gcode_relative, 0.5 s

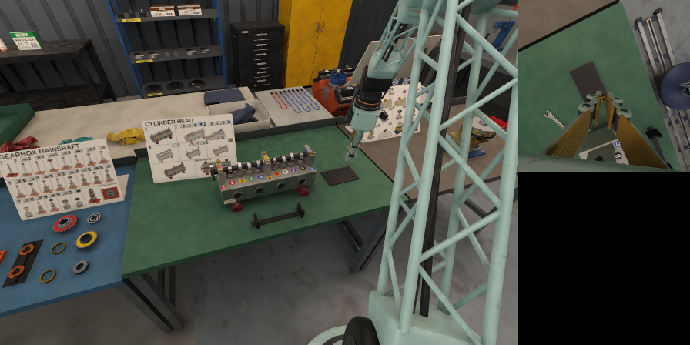R 712 -420 980, 0 -1 -100, -85 52 -1, 12. Base. Head -16 43. Camera 60 187 1621, 70 -20 -68, -27 -96 0

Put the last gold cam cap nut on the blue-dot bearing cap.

G91 G1 X61.1 Y101.6 Z44.9 A0.1 B0.0 C43.3 S0.0
